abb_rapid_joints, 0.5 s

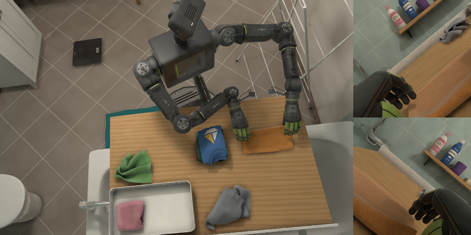R joints 71 -7 -95 95 7 -110 101, 477 112 881, 47 -9 -88, 86 -15 48, 55, tips 15 12 124, 21 83 125, 4 81 125, -13 82 122, -28 83 109. L joints 39 72 -50 101 90 -19 -16, 546 310 882, 41 -24 -88, -76 43 -48, 47, tips 15 -16 124, 21 -78 125, 4 -77 125, -13 -75 122, -28 -79 110. Torso joints 360. Base. Camera 805 -252 2248, -38 6 -92, 41 90 -11
T_ROB_R: MoveAbsJ [71.1,-6.7,-95.1,94.8,7.4,-110.0,100.8], vmax, fine, tool0;
T_ROB_R: g_MoveTo 55.3;
T_ROB_R: Set_thumb [15.1,11.6,123.9];
T_ROB_R: Set_index [21.0,82.7,124.9];
T_ROB_R: Set_middle [3.8,81.1,125.3];
T_ROB_R: Set_ring [-12.7,82.1,121.8];
T_ROB_R: Set_little [-28.0,82.8,109.4];
T_ROB_L: MoveAbsJ [39.2,72.4,-49.6,101.3,90.1,-19.2,-16.5], vmax, fine, tool0;
T_ROB_L: g_MoveTo 47.1;
T_ROB_L: Set_thumb [15.1,-15.6,124.1];
T_ROB_L: Set_index [21.0,-77.9,125.0];
T_ROB_L: Set_middle [3.7,-77.5,124.9];
T_ROB_L: Set_ring [-12.6,-75.4,121.8];
T_ROB_L: Set_little [-27.9,-79.0,109.7];
Set_torso [360.3];
Set_base [0.0,0.0,0.0];

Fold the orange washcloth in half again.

T_ROB_R: MoveAbsJ [71.3,-6.4,-94.3,95.6,8.0,-109.8,100.4], vmax, fine, tool0;
T_ROB_R: g_MoveTo 56.9;
T_ROB_R: Set_thumb [15.0,10.5,125.0];
T_ROB_R: Set_index [21.0,82.4,125.1];
T_ROB_R: Set_middle [3.9,82.6,125.0];
T_ROB_R: Set_ring [-12.6,82.4,121.8];
T_ROB_R: Set_little [-27.6,84.5,108.9];
T_ROB_L: MoveAbsJ [39.3,72.9,-49.4,101.8,90.4,-19.4,-16.3], vmax, fine, tool0;
T_ROB_L: g_MoveTo 45.7;
T_ROB_L: Set_thumb [15.2,-16.0,124.2];
T_ROB_L: Set_index [21.2,-77.3,125.2];
T_ROB_L: Set_middle [3.6,-78.1,124.9];
T_ROB_L: Set_ring [-12.9,-77.6,122.0];
T_ROB_L: Set_little [-27.9,-79.4,109.6];
